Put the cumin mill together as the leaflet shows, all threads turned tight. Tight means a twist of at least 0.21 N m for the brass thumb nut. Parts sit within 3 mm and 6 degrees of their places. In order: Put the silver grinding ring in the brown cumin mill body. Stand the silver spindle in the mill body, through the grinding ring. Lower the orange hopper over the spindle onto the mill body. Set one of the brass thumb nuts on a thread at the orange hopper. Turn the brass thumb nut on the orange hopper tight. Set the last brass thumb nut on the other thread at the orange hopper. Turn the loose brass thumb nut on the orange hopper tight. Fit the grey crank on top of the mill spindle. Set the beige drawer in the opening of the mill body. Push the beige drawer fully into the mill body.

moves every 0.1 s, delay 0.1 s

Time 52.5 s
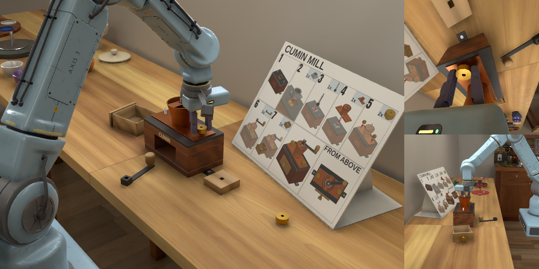C527 R496645530500600500407500463027e454544480

R500501507500558501500
R501501507499558501500
R502501506500559501500
R504501506500560501500
R505501504500559501500
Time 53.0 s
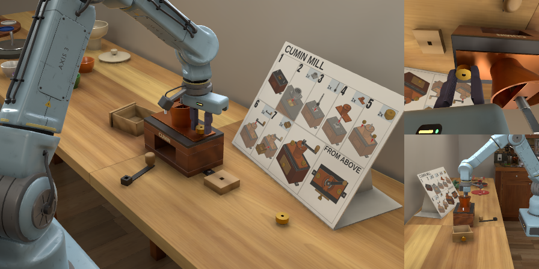C527 R496645534501600500425500566027e445547489

R505501503500559501500e486512520
R506502502500559501500e486513520
R504502502501544501510e491510515
R501501503501513500509
R497501503500481500500
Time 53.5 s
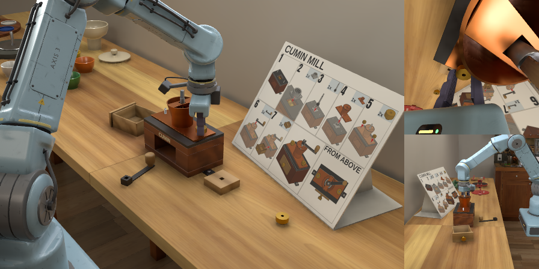C527 R499645535500600500510500600030e438553499

R494500501500458500500
R492500499500445500500
R492500497500441500500
R493499495500442500500
R495499492500441500500
